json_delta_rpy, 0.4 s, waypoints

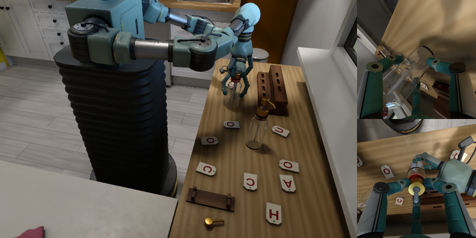R 531 90 177, 0 0 -100, 61 80 0, 31, tips 0 -23 146, 20 12 146, -20 11 146. L 532 107 57, -3 -69 -72, 3 72 -69, 59, tips 0 32 145, 34 -20 146, -35 -20 146. Base. Camera 513 -875 701, -19 74 -64, 97 24 0

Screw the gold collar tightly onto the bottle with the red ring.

{"right": {"position": {"x": -0.4, "y": 0.3, "z": 0.5}, "rotation": {"roll": 0.1, "pitch": 0.2, "yaw": -10.7}, "grip": 0.25, "thumb": {"thumb_x": 0.0, "thumb_y": -3.5, "thumb_z": 0.1}, "index": {"index_x": 2.7, "index_y": 1.2, "index_z": 0.5}, "middle": {"middle_x": -2.5, "middle_y": 1.5, "middle_z": 0.2}}, "left": {"position": {"x": -0.2, "y": -0.2, "z": 0.1}, "rotation": {"roll": -0.1, "pitch": -0.1, "yaw": 0.0}, "grip": 0.31, "thumb": {"thumb_x": 0.0, "thumb_y": -0.4, "thumb_z": 0.6}, "index": {"index_x": -21.0, "index_y": 3.2, "index_z": -6.0}, "middle": {"middle_x": 21.0, "middle_y": 4.0, "middle_z": -6.0}}, "base": {"forward": 0.1, "left": 0.2, "turn_left": 0.0}}
